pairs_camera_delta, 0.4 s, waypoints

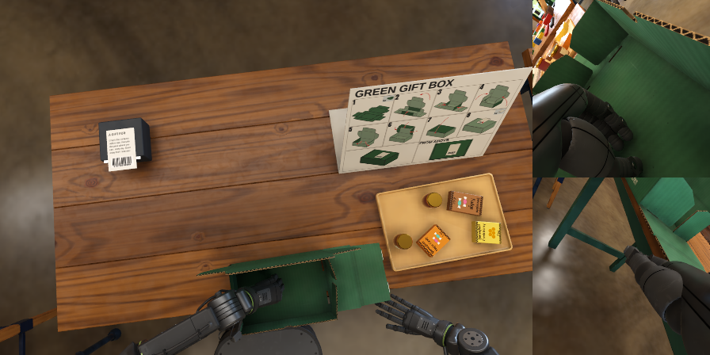R 385 398 1068, -12 10 99, -91 -41 -7, 25, tips 46 87 62, 23 121 82, 4 129 86, -15 121 82, -33 101 74. L 7 305 1020, 0 3 100, -99 13 -1, 16, tips 13 -25 105, 18 -54 105, 4 -52 105, -11 -53 102, -24 -54 92. Base. Camera 1851, 0 -16 -99

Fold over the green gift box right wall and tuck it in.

R: position x=-9 y=-25 z=-50 rotation rx=+0.0 ry=-0.9 rz=-3.6 grip=+1 thumb thumb_x=+0 thumb_y=+0 thumb_z=+0 index index_x=-1 index_y=-1 index_z=+0 middle middle_x=+0 middle_y=+0 middle_z=+0 ring ring_x=-1 ring_y=+1 ring_z=-1 little little_x=-1 little_y=+1 little_z=-2 | L: position x=-1 y=+2 z=+9 rotation rx=-0.1 ry=-0.4 rz=+0.0 grip=+3 thumb thumb_x=+1 thumb_y=-2 thumb_z=+0 index index_x=+0 index_y=-3 index_z=+1 middle middle_x=+0 middle_y=+1 middle_z=+0 ring ring_x=+0 ring_y=+0 ring_z=+0 little little_x=+0 little_y=-1 little_z=+0 | base forward=+0 left=+0 turn_left=+0.0
